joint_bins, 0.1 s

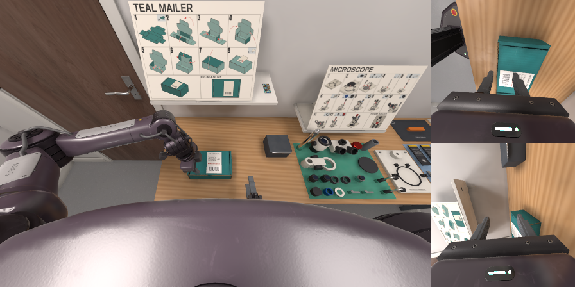R joints -35 34 -61 112 69 11 -74, 278 -143 144, 98 -1 -21, -21 1 -98, 60. L joints 61 43 -85 115 -72 -21 64, 355 82 145, 0 -21 -98, 100 -1 0, 42. Torso joints 841. Base. Head 0 60. Camera 119 1 755, 50 0 -87, 0 -100 0

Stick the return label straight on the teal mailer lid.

128 128 128 128 128 128 128 139 128 147 131 138 130 133 120 123 128 128 128 128 128 128
